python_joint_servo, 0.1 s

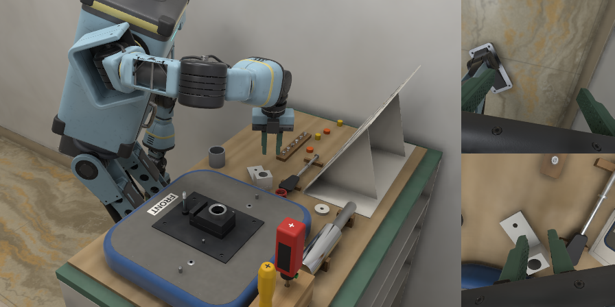R joints 129 46 -119 114 -86 70 -27, 448 -224 934, 0 0 -100, 100 3 0, 27. L joints 21 10 -118 22 -4 -17 92, -24 279 340, -4 9 -100, 50 87 6, 110. Torso joints 448. Base. Camera 417 -1365 1648, -6 84 -54, 100 7 0
right.servo_j([2.244, 0.801, -2.070, 1.985, -1.493, 1.229, -0.477])
right.gripper.move(0.027)
left.servo_j([0.364, 0.178, -2.061, 0.387, -0.061, -0.297, 1.597])
left.gripper.move(0.110)
torso.move(0.448)
base.move(0.000, 0.000, 0.000)

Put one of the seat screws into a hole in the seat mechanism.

right.servo_j([2.181, 0.659, -2.040, 1.884, -1.499, 1.199, -0.281])
left.servo_j([0.363, 0.178, -2.061, 0.386, -0.062, -0.297, 1.598])
